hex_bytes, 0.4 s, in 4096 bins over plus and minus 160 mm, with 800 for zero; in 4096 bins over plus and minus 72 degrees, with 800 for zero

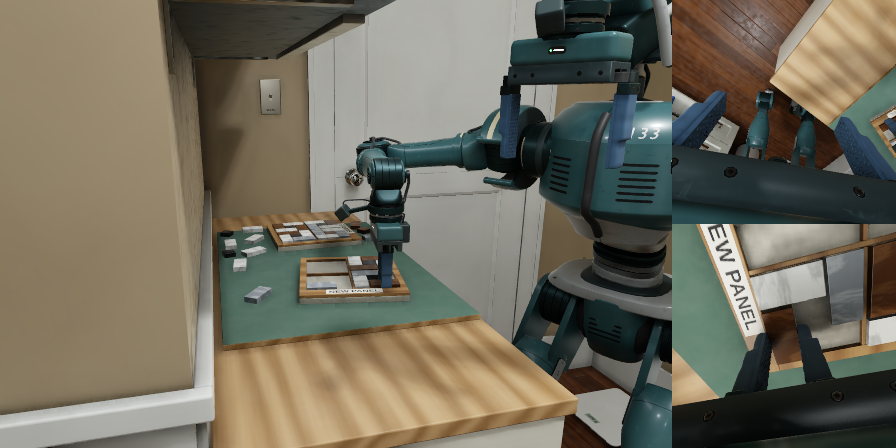R 95 352 919, 0 100 0, -6 0 100, 28. L 248 62 552, 0 100 0, -64 0 77, 110. Base. Camera 398, 0 25 97, 100 1 0

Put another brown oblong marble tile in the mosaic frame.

7FC801817800800800CCC800800800800800800000800800800
